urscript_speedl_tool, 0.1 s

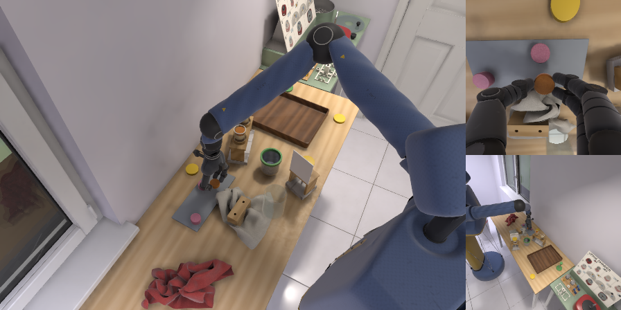R -82 1215 804, -1 100 0, 57 1 82, 33, tips 0 -28 176, 15 26 178, -15 28 178. Base. Camera 1294, 0 79 61, 100 0 0

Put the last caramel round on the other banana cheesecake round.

speedl(in_tool([0.085, 0.084, -0.136, -0.02, -0.01, 0.65]), a=5)
rq_move(225)
set_thumb([0.000, 0.000, 0.000])
set_index([0.000, 0.000, 0.000])
set_middle([0.000, 0.000, 0.000])
set_base([0.000, 0.000, 0.00])
